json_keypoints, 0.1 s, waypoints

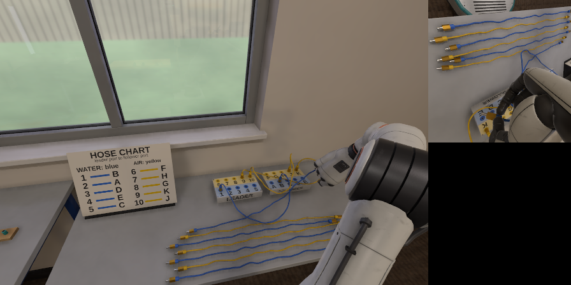R 558 -454 196, 67 -36 -65, -18 77 -61, 0, tips 24 51 156, 26 78 158, 10 64 89, -14 61 79, -31 59 72. Base. Camera 28 139 775, 82 -15 -56, -18 -98 0
{"arm": {"points": [478.5, -410.7, 274.9, 560.2, -461.7, 202.6, 556.5, -446.3, 190.4], "thumb": [23.9, 51.1, 156.1], "index": [25.9, 77.8, 158.0], "middle": [9.5, 64.5, 88.6], "ring": [-14.1, 60.8, 79.3], "little": [-31.0, 59.4, 72.3]}, "base": [0.0, 0.0, 0.000]}

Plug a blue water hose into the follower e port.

{"arm": {"points": [497.2, -401.9, 270.8, 582.3, -462.3, 210.7, 584.2, -445.6, 199.9], "thumb": [28.0, 74.0, 143.3], "index": [31.0, 56.3, 143.6], "middle": [9.5, 63.9, 89.3], "ring": [-14.2, 60.8, 79.5], "little": [-30.2, 58.8, 72.9]}, "base": [-0.3, 0.8, 0.000]}
